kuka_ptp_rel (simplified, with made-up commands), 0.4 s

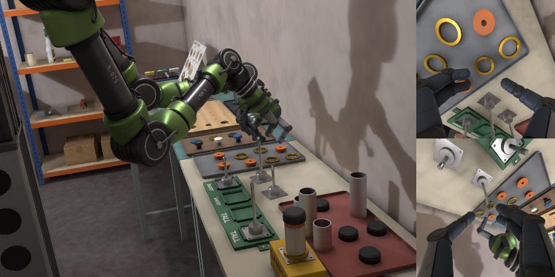R joints -34 15 98 -30 -87 -91, 567 68 1008, 24 37 -90, -65 75 13, 36, tips 0 -27 145, 12 26 146, -12 26 147. L joints 4 23 71 37 -71 119, 660 195 909, 3 -4 -100, 62 -78 5, 48, tips 0 33 129, 12 -32 131, -12 -32 131. Torso joints 729. Base. Camera 68 -1099 1439, 27 91 -33, 94 -31 -10

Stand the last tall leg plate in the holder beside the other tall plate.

R: PTP_REL {A1 -0.96, A2 2.18, A3 -2.61, A4 -0.76, A5 -0.54, A6 1.44}
R: GRIP(36.6)
L: PTP_REL {A1 0.02, A2 -0.04, A3 -0.29, A4 0.08, A5 0.25, A6 -0.23}
L: GRIP(47.6)
